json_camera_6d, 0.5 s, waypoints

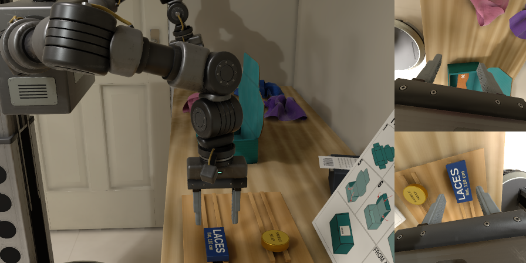R 38 168 879, 2 94 34, -100 3 -3, 60. L -12 -209 1569, 25 90 35, 96 -21 -16, 70. Base. Camera 538, -1 -94 -34
{"right": {"position": [0.038, 0.168, 0.879], "rotation": [0.038, 0.337, -0.941, -0.999, 0.027, -0.030], "gripper": 0.060}, "left": {"position": [-0.012, -0.209, 1.569], "rotation": [0.068, -0.379, 0.923, 0.965, -0.210, -0.158], "gripper": 0.070}, "base": [0.000, 0.000, 0.000]}

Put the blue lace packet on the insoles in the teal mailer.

{"right": {"position": [0.037, 0.217, 0.892], "rotation": [0.053, 0.336, -0.940, -0.999, 0.029, -0.045], "gripper": 0.060}, "left": {"position": [-0.012, -0.209, 1.569], "rotation": [0.068, -0.379, 0.923, 0.965, -0.209, -0.158], "gripper": 0.070}, "base": [0.000, 0.000, 0.000]}
